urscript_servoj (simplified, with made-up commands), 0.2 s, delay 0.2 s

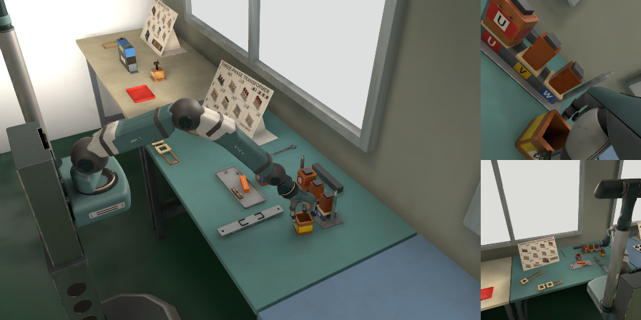R joints 27 60 77 5 -14, 682 -314 907, -4 -15 -99, 96 -27 0, 35, tips 15 13 124, 15 79 125, 6 45 63. Torso joints 726. Base. Camera -70 -1201 1994, 39 71 -59, 87 -49 -1
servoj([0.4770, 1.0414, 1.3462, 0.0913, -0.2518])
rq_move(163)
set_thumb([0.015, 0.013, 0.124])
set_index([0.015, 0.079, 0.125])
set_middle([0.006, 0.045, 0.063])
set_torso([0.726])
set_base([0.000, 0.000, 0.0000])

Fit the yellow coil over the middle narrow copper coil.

servoj([0.4563, 0.9745, 1.3327, 0.1727, -0.2492])
rq_move(204)
set_thumb([0.016, 0.037, 0.120])
set_index([0.017, 0.055, 0.120])
set_middle([0.007, 0.045, 0.063])
set_base([0.000, 0.000, -0.0003])
